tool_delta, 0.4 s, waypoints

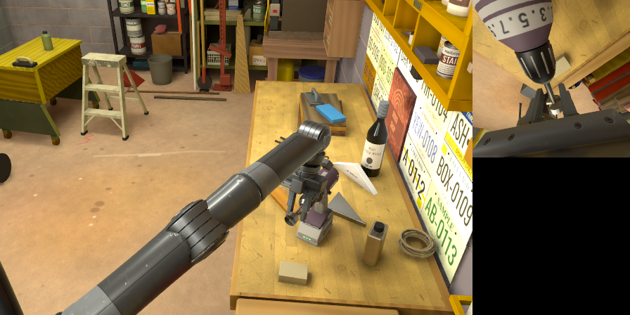R 166 751 868, -14 97 -21, 82 -1 -57, 31. Camera 939, 0 55 84, 100 0 0

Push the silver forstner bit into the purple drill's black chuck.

R486500465500500500554
